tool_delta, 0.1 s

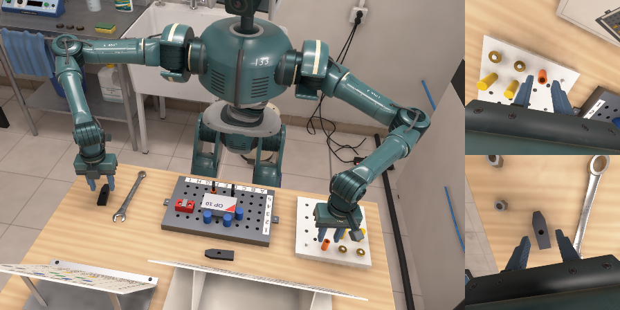R -365 849 741, 0 100 -1, 100 0 5, 47. L 303 817 555, 0 100 0, -100 0 1, 33. Base. Camera 874, 3 68 73, 100 -5 0

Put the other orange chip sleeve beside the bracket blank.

R500500500 L500500507
